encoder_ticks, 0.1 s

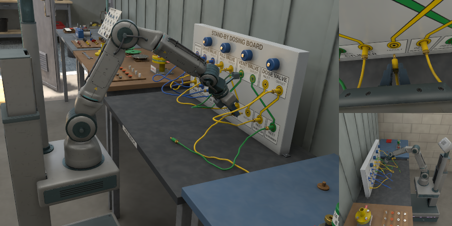R joints 13 21 -8 100 36 25 -45, 663 -171 104, 64 -3 -77, -5 -100 -1, 14. Torso joints 330. Base. Camera -189 -1175 604, 44 82 -37, 89 -46 4
2199,2284,1955,3188,2453,2328,1537,14,330,0,0,2048

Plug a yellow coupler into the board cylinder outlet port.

2176,2304,1936,3160,2436,2330,1577,0,330,0,0,2048
